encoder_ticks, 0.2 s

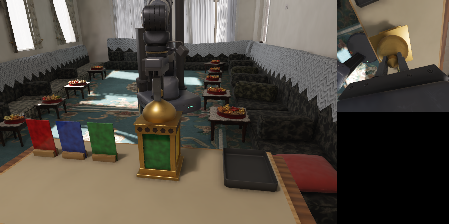R joints 26 39 61 0 80 -80, 541 -235 273, 0 0 -100, 81 -59 0, 28. Torso joints 525. Base. Camera 1194 -503 474, -86 39 -34, 42 91 -3
2346,2496,2740,2050,2953,1134,28,525,0,0,2048

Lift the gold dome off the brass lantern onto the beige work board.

2346,2494,2743,2051,2951,1134,0,525,0,0,2048
